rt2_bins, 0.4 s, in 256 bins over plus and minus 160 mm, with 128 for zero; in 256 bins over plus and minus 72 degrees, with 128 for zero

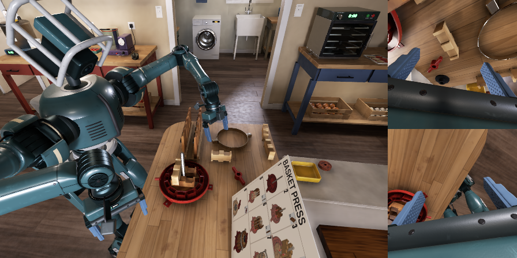R 385 -272 1004, 1 1 -100, -57 -82 -1, 106. L 488 259 934, 25 -10 -96, 39 92 1, 110. Base. Camera 665 -440 1504, -31 73 -61, 93 38 -2

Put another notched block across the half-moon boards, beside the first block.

0 128 128 128 128 128 128 10 188 197 116 118 104 161 0 128 128 128
